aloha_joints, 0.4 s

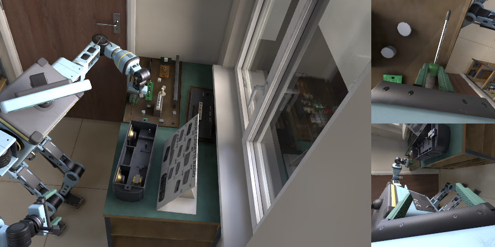R joints 109 89 -67 110 149 -80 -3, 394 -327 232, -5 85 -52, 37 -47 -80, 108. L joints 110 100 -88 117 -85 90 -51, 305 505 37, -20 -8 -98, -90 -37 22, 25. Torso joints 335. Base. Camera 943 -758 1461, -15 65 -75, 92 36 13
[1.920, 1.744, -1.541, 2.046, -1.482, 1.567, -0.891, 0.23, 1.897, 1.558, -1.174, 1.918, 2.597, -1.396, -0.050, 0.98, 0.335, 0.000, 0.000, 0.000]

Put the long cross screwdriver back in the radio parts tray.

[1.908, 1.744, -1.552, 2.046, -1.490, 1.546, -0.892, 0.01, 1.897, 1.558, -1.174, 1.919, 2.597, -1.396, -0.051, 0.98, 0.335, 0.000, 0.000, 0.000]
